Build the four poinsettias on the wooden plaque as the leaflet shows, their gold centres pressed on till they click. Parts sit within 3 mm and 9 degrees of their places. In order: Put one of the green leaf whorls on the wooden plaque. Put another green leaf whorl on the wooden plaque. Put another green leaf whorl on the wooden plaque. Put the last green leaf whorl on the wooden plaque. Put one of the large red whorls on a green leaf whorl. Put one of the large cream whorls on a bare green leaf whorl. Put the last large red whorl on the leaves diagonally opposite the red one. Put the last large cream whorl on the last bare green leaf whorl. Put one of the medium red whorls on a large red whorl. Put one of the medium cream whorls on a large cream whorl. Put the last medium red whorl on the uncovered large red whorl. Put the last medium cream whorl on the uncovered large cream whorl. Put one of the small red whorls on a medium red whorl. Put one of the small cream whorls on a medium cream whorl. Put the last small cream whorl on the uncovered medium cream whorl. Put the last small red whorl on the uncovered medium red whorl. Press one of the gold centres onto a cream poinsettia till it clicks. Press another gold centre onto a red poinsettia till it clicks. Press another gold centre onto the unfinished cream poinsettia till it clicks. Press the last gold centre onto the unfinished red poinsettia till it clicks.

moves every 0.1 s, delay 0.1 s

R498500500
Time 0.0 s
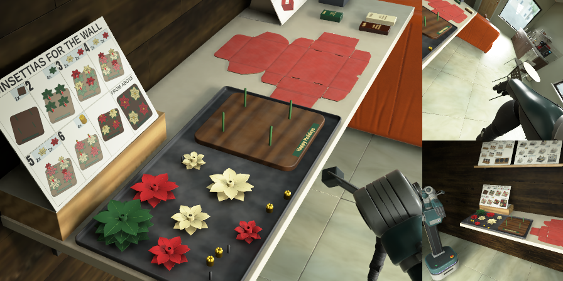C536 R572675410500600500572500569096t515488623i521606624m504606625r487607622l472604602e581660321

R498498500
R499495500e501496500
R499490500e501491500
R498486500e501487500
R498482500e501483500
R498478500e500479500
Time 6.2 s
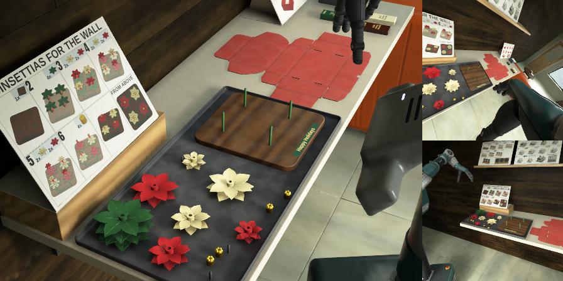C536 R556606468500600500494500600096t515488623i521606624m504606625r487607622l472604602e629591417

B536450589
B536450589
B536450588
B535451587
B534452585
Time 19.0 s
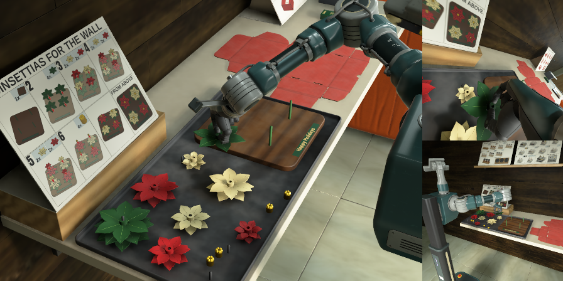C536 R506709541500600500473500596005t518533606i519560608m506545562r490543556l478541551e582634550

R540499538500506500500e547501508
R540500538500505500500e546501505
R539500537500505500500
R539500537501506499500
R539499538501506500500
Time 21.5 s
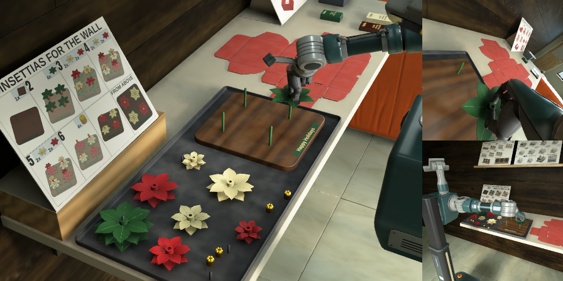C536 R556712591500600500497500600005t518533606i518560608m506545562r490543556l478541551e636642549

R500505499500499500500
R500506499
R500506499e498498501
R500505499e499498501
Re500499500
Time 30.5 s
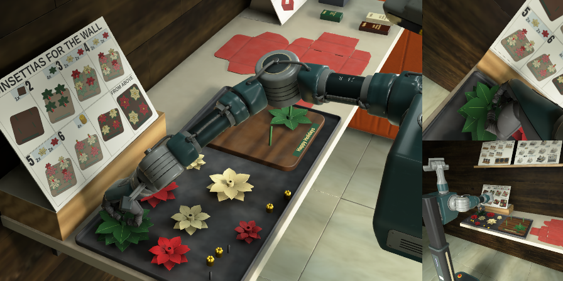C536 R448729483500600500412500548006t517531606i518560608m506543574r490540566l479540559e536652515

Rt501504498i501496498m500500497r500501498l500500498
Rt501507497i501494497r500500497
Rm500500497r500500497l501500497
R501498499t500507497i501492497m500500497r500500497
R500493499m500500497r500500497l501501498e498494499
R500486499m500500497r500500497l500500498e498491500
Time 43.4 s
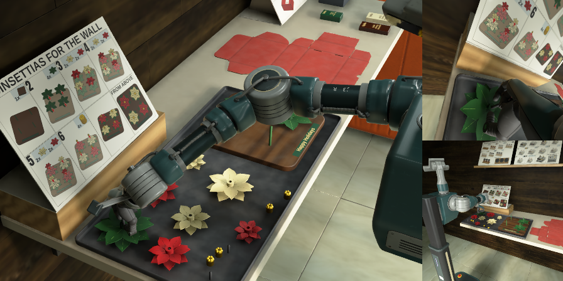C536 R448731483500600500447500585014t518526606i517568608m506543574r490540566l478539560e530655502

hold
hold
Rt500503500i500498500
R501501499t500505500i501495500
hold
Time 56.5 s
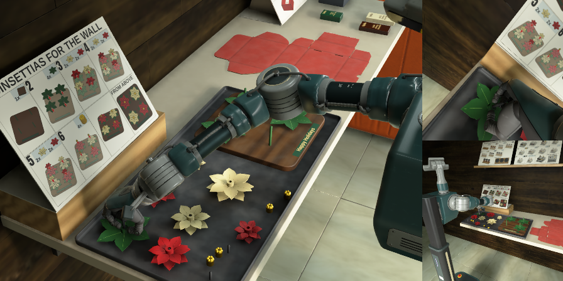C536 R448735483499600500412500547008t517529607i518560608m506544574r490540566l479539559e537660514

Rt500504498i500498498m500500498r500500499l500500499
Rt501508497i501496497m500500497r500500497l500500497
Ri501494497m500500497
Rt500506498i501492497m500500497r500500497l501501497
R500495499t500506498m500500497r500500497
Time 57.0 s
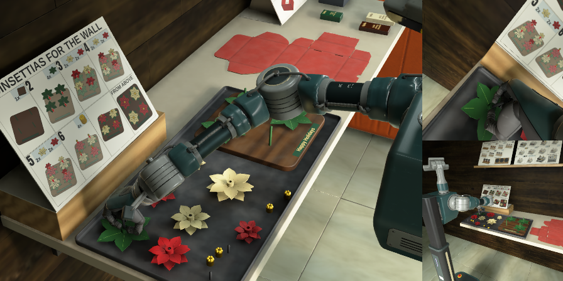C536 R448735483499600500412500547006t518531606i518560607m507544571r490540563l479539556e537660514

R500489499m500500497r500500497l501501498
R500481499m500500497r500500497l500500498
R501474499
R501467499t500506497m500500497r500501497l500500498e499480505
R502464500
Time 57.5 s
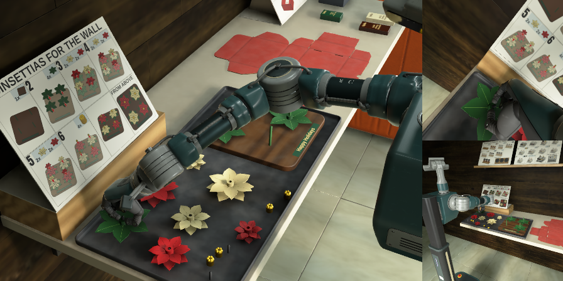C536 R448728483499600500412499547005t518532607i518560608m507544567r490540559l479540553e538656516

R510465506500503499500m500500497l500501498
R521470515500507499500i502491495m500501498r499501499
R531477525500511500500
R539485531500513500500e524487529
R543491534500514500500r500502499l500501500
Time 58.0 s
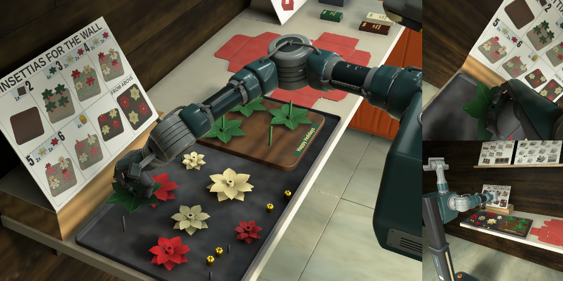C536 R457712491499600500418499557006t518532607i518560608m507545563r490542557l478541551e543647525

R543494535500515499500
R543497535500515499500
R543498535500514499500e534497525
R544500535500514499500e535498523
R544500535500515499500e537497522
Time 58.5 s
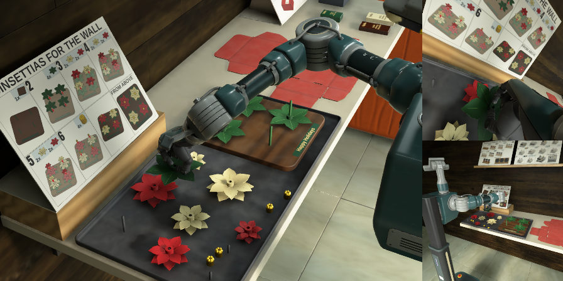C536 R477709508499600500433500574006t518532607i519560608m507545563r490543556l478542551e560644539

R544502534500515499500e536498519
R543499534501514500500
R543499535501514499500
R544500535500514499500
R543500534500515500500
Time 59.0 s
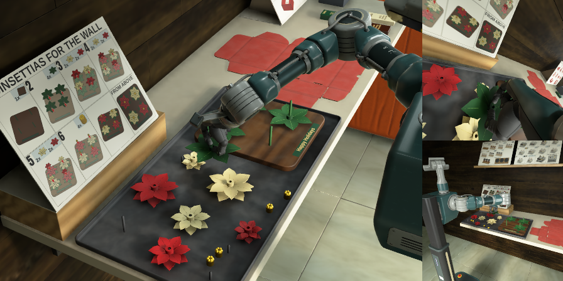C536 R502709529500600500456500590006t518532607i519560608m507545563r490543556l478542551e580643549

R543500534500515500500e542499509
R543499534500514499500e542495507
R543499535500514499500
R543500535500514499500
R542500534501514500500
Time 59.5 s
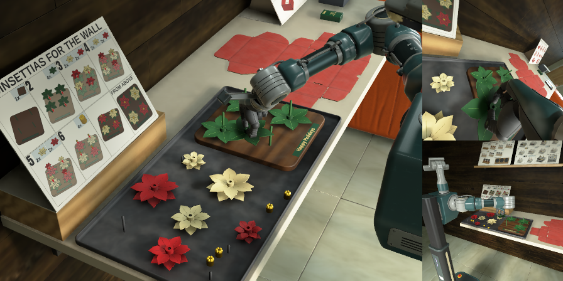C536 R524709547500600500481500598006t518532607i519560608m507545563r490543556l478542551e602642554

R536501528501512500500
R527503521500509500500
R516506512500505499500
R508507505
R503505500
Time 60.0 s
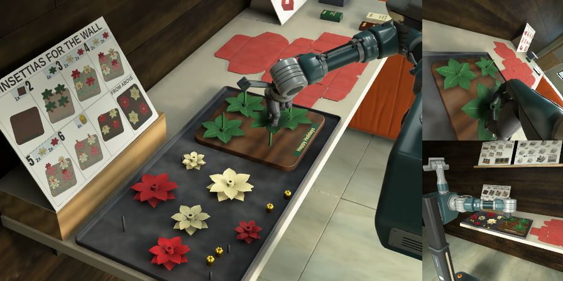C536 R538711559500600500497500600006t518532607i519560608m507545563r490543556l478542551e618643553

hold
hold
hold
R500500499500501500500
R500503498500503500500
R499505498
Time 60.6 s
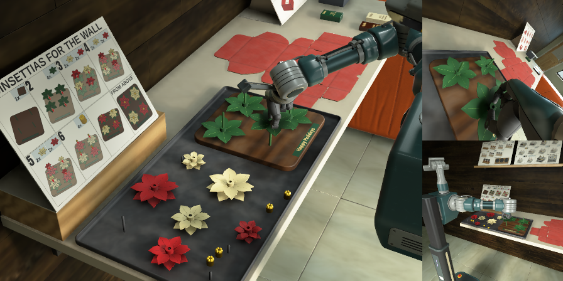C536 R539712559500600500498500600006t518532607i519560608m507545563r490543556l478542551e618644553

R500505498
R500505498
R501505498
R500504499
hold
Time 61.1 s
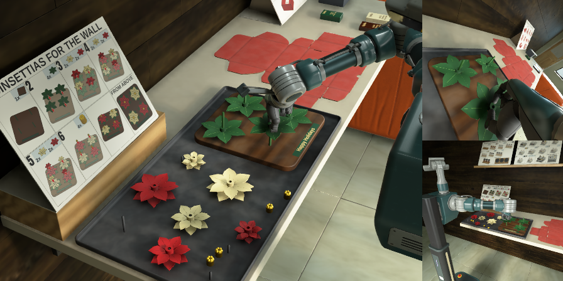C536 R539716559501600500499500600006t517532607i519560608m507545563r490543556l478542551e617644553

hold
R501500498
R501505498501501501500t500504498i501493496e498499500
R501512499t500503498i501494497e497501500
R500522499t500502498e494505500
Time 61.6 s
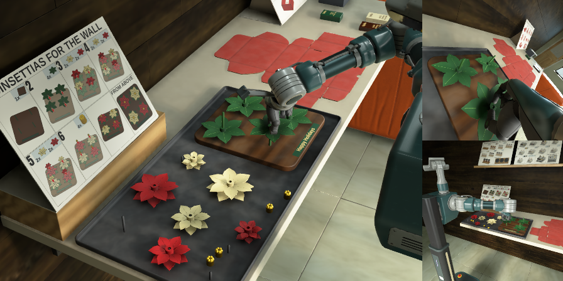C536 R539717559500600500500500600006t517532607i518560608m507545563r490543556l478542551e616645553

R501528499i501495497e493508500
R501526498t499501499
R501519499r500500501
R500511499m500500501r500499501l501499501
R500506499r500499501
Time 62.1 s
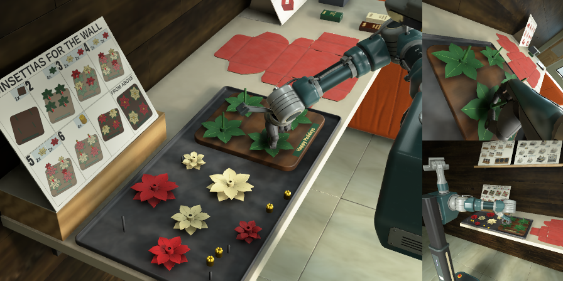C536 R539729559500600500500500600006t517532607i519560608m507545563r490543556l478542551e613648553

Rt500501499i500496498m500499502
Rr500500501l500500501
hold
hold
R501500498500501500500i500498499
R501500498500502500500t499500500i500499500
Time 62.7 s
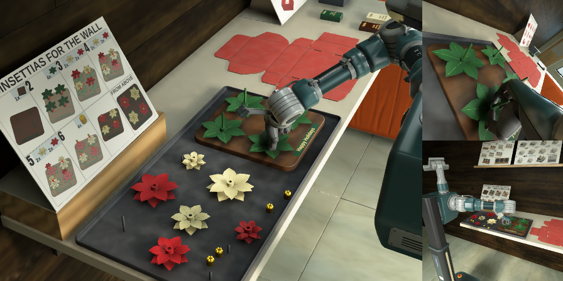C536 R538730559500600500500500600006t517531606i518560607m507544565r490542558l478541553e612648553

Rt500499500i500501500
R500499499t500498500i500502500
R500498499t500497501i500502500
R500496499t500496501i500503500
R501493499t500496500i499505500m500500503r500500502l500499502
R501490499t500498499m500500506r500500503l500499504
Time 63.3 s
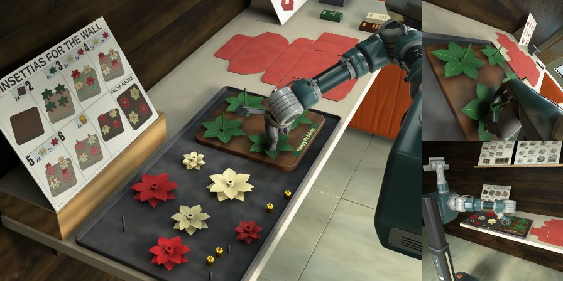C536 R538730559500600500502500600010t517529607i518563608m507544565r490542558l478541553e612648553

R500487498m500500506r500498506l500500503
R500483498m500500505l500500503
R500474498
R498467498m500500502r500500502
R488467491500498500500l501500501
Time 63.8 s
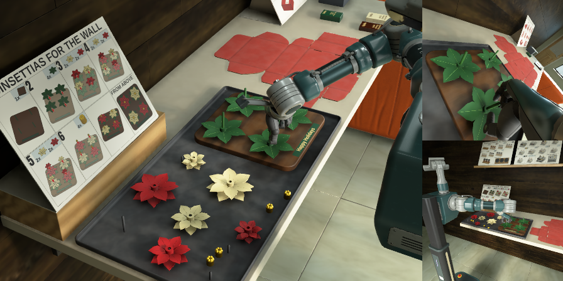C536 R539722559500600500502500600015t517526606i517567608m507544573r490540564l478540557e615646553

R475472484500495500500e481490502
R462482478500492499500
R456492475500491499500l500499501
R453498472500491500500
R453499472500491501500
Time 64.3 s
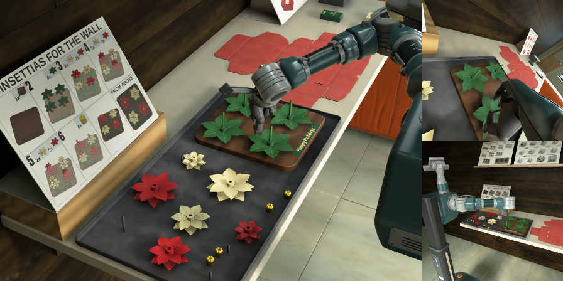C536 R525710551500600500492500600015t517526606i517567608m507544574r490540566l479540558e603643554

R454500472500490500500e456502492
R454501472500490500500e457500490
R453501472500490501500e457502487
R454502472500490501500e459504485
R454504472500490501500e460503483
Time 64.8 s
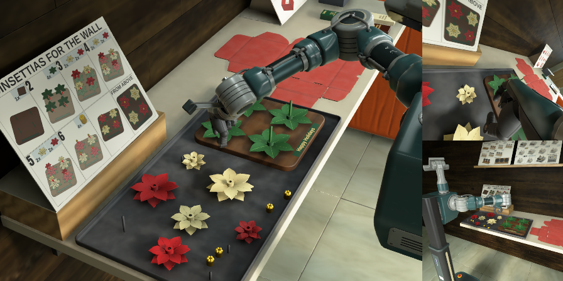C536 R500711538500600500475500597015t517526606i517567608m507544574r490540566l478539559e579644549

R454505472500490500500
R454506473500491500500
R455509473500491501500
R457515474501490501500
R461521476501490501500e469513474
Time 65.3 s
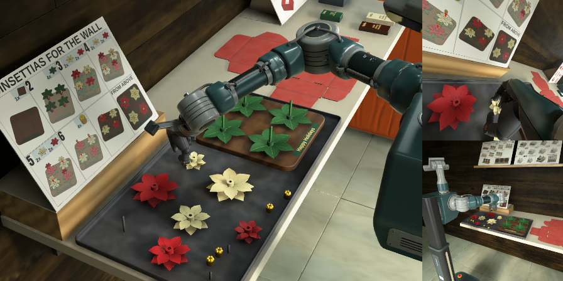C536 R476714524501600500459501591015t517526606i517567608m507544574r490540566l478539559e558647538

R472525483500492501500e477512479
R484525490500494501500
R495521496
R500515498
R501507499
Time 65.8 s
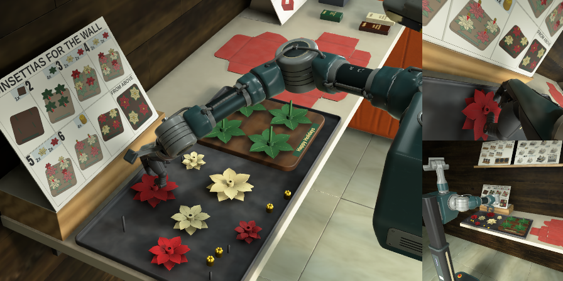C536 R463726516501600500448500585015t517526606i517567608m507544574r490540566l478539559e549653529

hold
hold
R501504499
R502508499
R501510499
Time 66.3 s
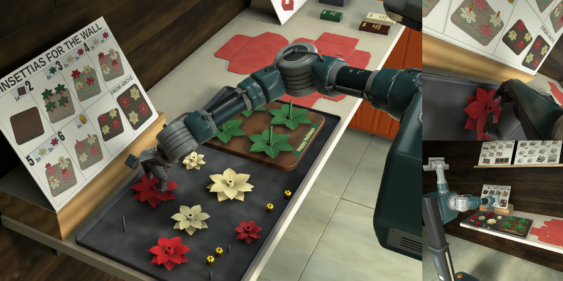C536 R463729516500600500448500585015t517526606i517567608m507544574r490540566l478539559e549654529

R500508499
hold
R501502498
hold
Rt501500500i500501501
Rt501503500i500498501
Rt501505500i501496501
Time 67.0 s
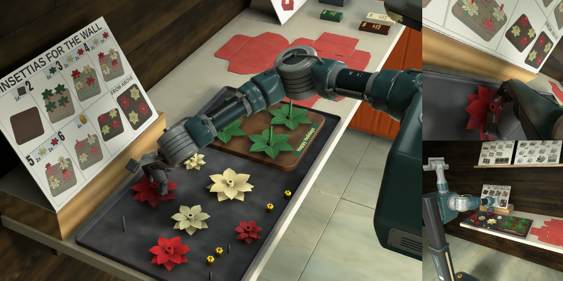C536 R463732516500600500448500585014t517526606i517567607m507544574r490540566l478539559e548656528

Ri500496500
Rt500503500i500495500
Rt499497500i500496500
Rt500497500i501496501
Ri500496500
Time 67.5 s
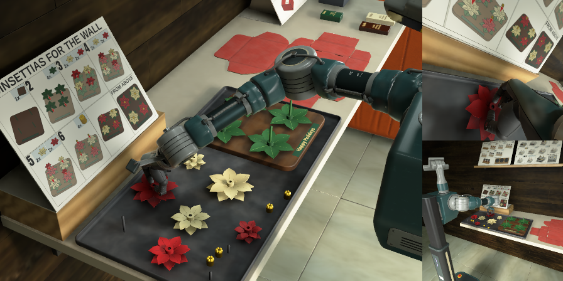C536 R463732516500600500448500585007t517530606i518561607m507544574r490540566l478539559e548656528

Rt500499500i500501500
Rt500503499i500499498m500500499r500500499
Rt501506498i501496497m500500497r500500497l501500498
R501500498t501508497i501494497
R501494498t500505498m500500497r500500497l501501497
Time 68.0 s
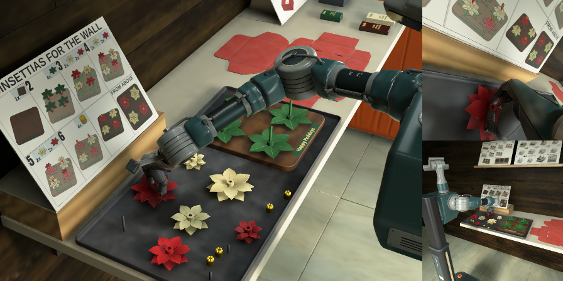C536 R463732516500600500448500585006t518530605i518558606m507544573r490540565l479539559e548656528

R501487499t500506498i501492497m500500497r500500497
R500475499m500500497r500500497l500500498
R502467500m500500497r500500497l500500498e504482507
R510465505e509479512
R519467513m500500497r500501497l500501498e519480519
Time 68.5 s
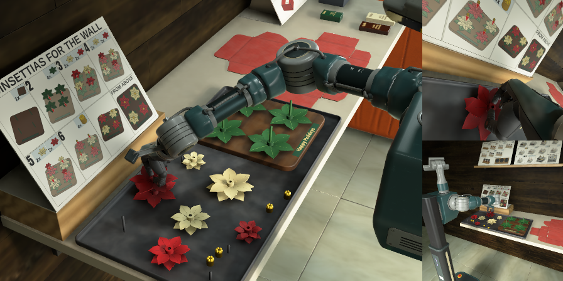C536 R463723516500600500448500585005t518532607i518559608m507544568r490540560l479540555e549652530

R530474524e531484526
R539481530m500500497l500501498e540489529
R543488533m500501498r499501499e546491529
R544491534e546493525
R544495534e548494522
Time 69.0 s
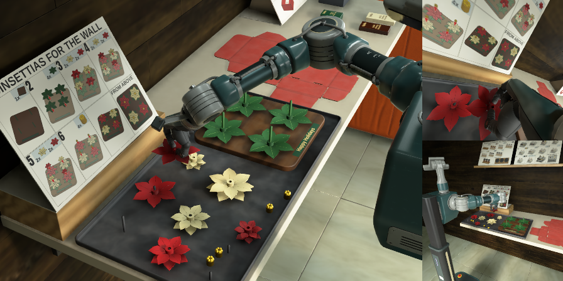C536 R479711529499600500448499585005t518532607i518559608m507544564r490541557l478541552e566644543

R544496534r500501499
R544498534
R544498534
R544499534
R545500534500500499500
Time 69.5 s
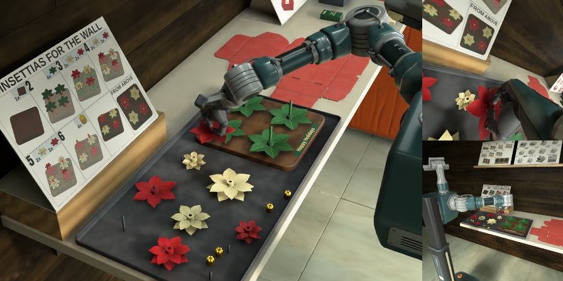C536 R502709548499600500448499585005t518532607i518559608m507545563r490542556l478541551e593642553

R545500534e551497502
R544499534e550496499
R544499534
R544500534
R544499534
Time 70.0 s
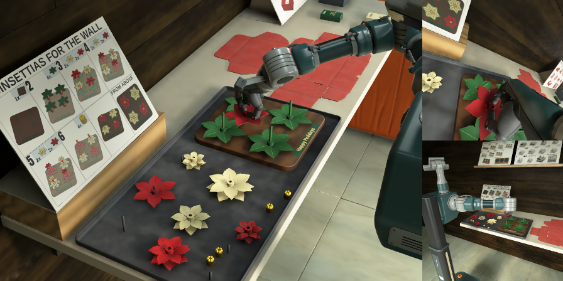C536 R525709566500600500448500585005t518532607i518559608m507545563r490542556l478541551e619641553

R544499535500500500500
R545500534
R544500533
R537501528
R528502521
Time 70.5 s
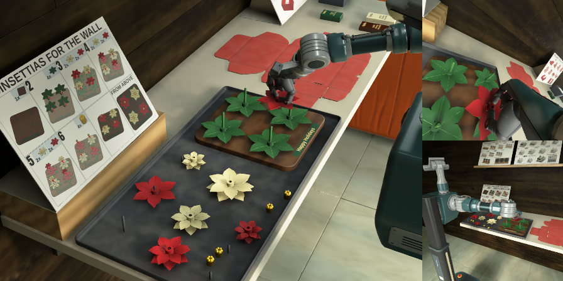C536 R547710585500600500448500585005t518532607i518559608m507545563r490542556l478541551e640642547

R516506512
R508507505
R503505501
hold
hold
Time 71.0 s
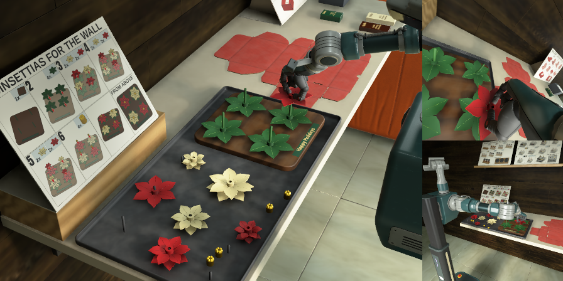C536 R555712591500600500448500585005t518532607i518559608m507545563r490542556l478541551e645642545

hold
R500500498
R500502499500501500500
R499504499
R500505499500501500500
R500505498
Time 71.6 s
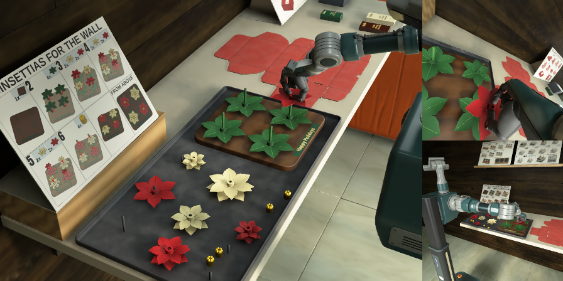C536 R556713592500600500449500586005t518532607i518559608m507545563r490542556l478541551e645642545

R501505498
hold
R501501499
hold
hold
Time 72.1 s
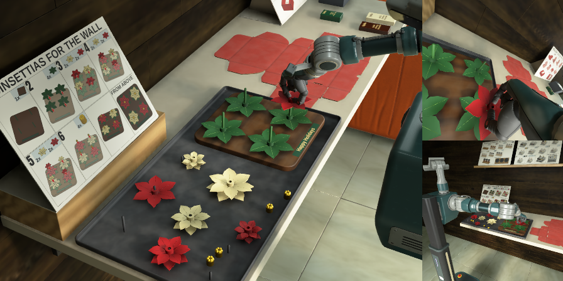C536 R556716592500600500449500586005t518532607i518559608m507545563r490542556l478541551e644642545

R500506498
R500513498t499503497i502493497m500500499
R500522499t499502497i501494497
R500527499t499501498
R500521499i500495497
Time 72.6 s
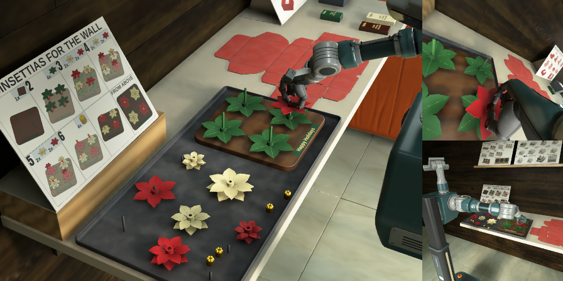C536 R555721592500600500449500586005t517532606i519559608m507545562r490542556l478541551e642642546

R501510498i501495498m500500501
R501502498t499501499i501496498
Rm500500502r500500501
Rl500500501
Rr500500501
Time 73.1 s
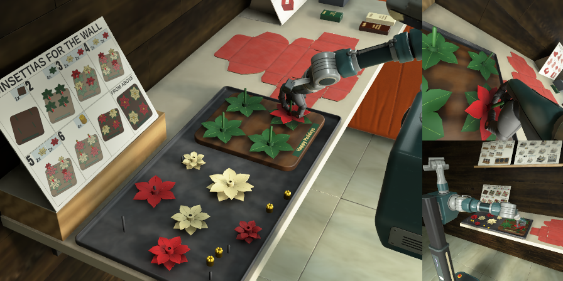C536 R555727591500600500449500586006t517531606i519559608m507545564r490542556l478541551e640643547

Rm500500501r500500501
hold
R500500499500501500500t500500499i500498499
R500499499500504500500t500500501i500499500m500500499r500500499
R501499499500504500500t500499500i500501500
Rt500498500i500502500
R501499499t500497500i500503500
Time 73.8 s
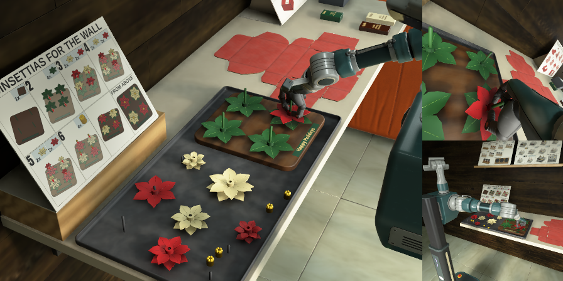C536 R555727592500600500452500588007t517530607i518559608m507545564r490542557l478541552e640643547

R500497498t500497500i500503500
R500494498t500497500i499506500m500499504r500499502l500500502
R500492498t500499500m500499507r500497503l500500503
R500489499m500499507r500499506l501498505
R500484499m499500505l500499503
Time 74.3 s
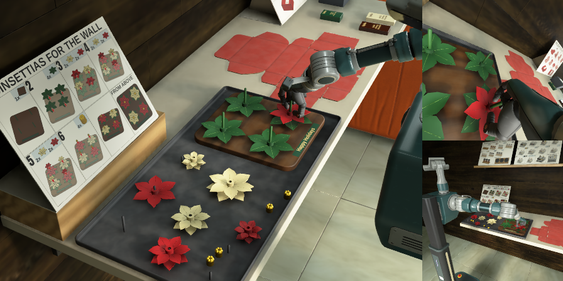C536 R556725592500600500452500588014t517526607i518566608m507544568r490541559l478541554e641643547

R500477498i500501500m499500503r500500503
R499468497m500500502r500500502l500500502
R493469486500499501500r500500502l501500501
R481478468500496500500r500500502l501500501
R472489455500493500500l501499501
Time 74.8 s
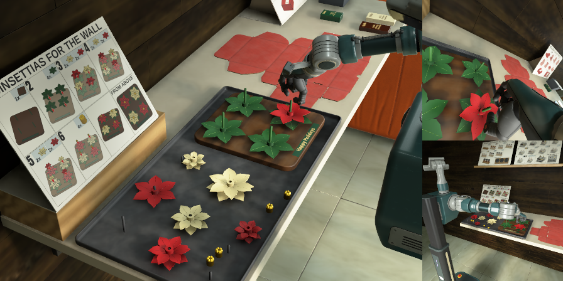C536 R554713590500600500452500588014t517527607i517568608m506543574r490540565l478540558e644642545

R468496451500491500500
R469500451500490500500
R469500450500489500500
R470500450500489500500
R470502450500489500500
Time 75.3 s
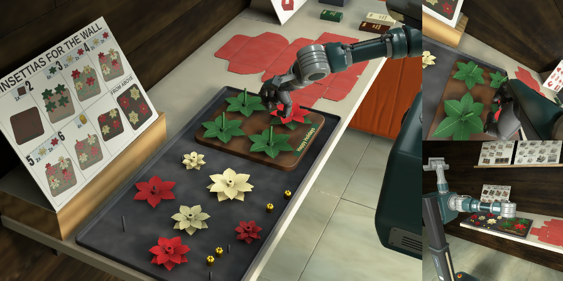C536 R539710566500600500439500579014t517527607i517568608m506543574r490540566l479539559e636643549

R469503451500489500500
R469504451500489500500e461494509
R469506451500488500500e457493507
R469507452500488500500e457497505
R472514451499489500500e457506502
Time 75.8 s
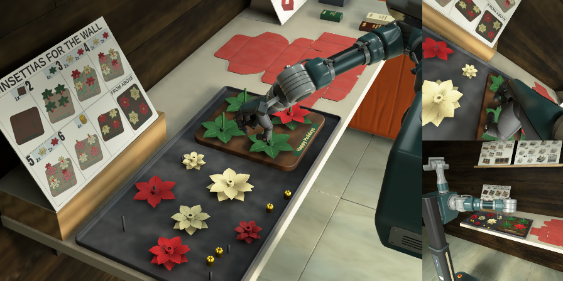C536 R523712541500600501424499565014t517527607i517568608m506543574r490540566l479539559e618642553

R472518454500489500500
R477523462500490500500
R485526475500492500500
R493524487500495501500
R499518495500497501500
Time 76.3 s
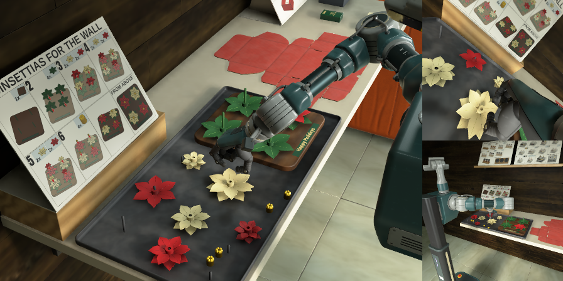C536 R510723521501600500414500550014t517527607i517568608m506543574r490540566l479539559e597648553

R501511498
hold
hold
hold
R500502498
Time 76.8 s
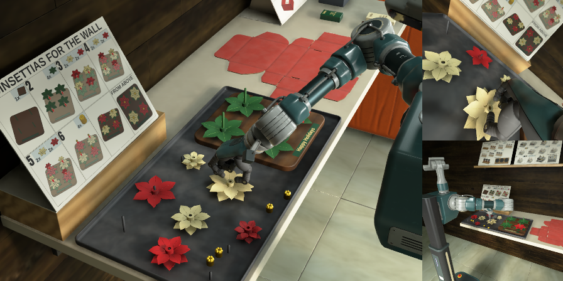C536 R510728520500600500412500548014t517527607i517568608m506543574r490540566l479539559e596651552

R500506497500501500500
R500509497
R500508498e498502500
R501505499e498499500
R501502499
